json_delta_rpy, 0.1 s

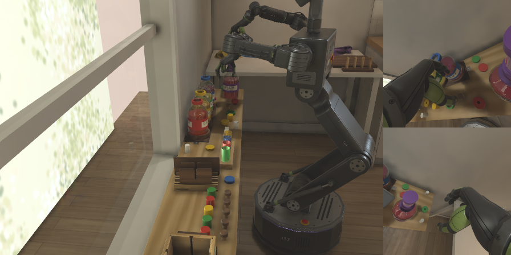R 524 -299 332, -1 1 -100, 100 9 -1, 62, tips 15 8 124, 24 85 125, 6 85 125, -10 40 66, -22 39 60. L 490 -56 191, -1 2 -100, -85 -53 0, 65, tips 15 -7 125, 24 -87 126, 6 -86 125, -10 -40 65, -22 -39 60. Base. Camera -291 1777 825, 44 -79 -44, -88 -47 -4

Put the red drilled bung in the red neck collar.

{"right": {"position": {"x": 0.4, "y": 0.1, "z": -0.1}}, "left": {"position": {"x": -6.4, "y": -6.7, "z": -20.5}, "rotation": {"roll": -0.1, "pitch": 0.2, "yaw": -2.2}}}
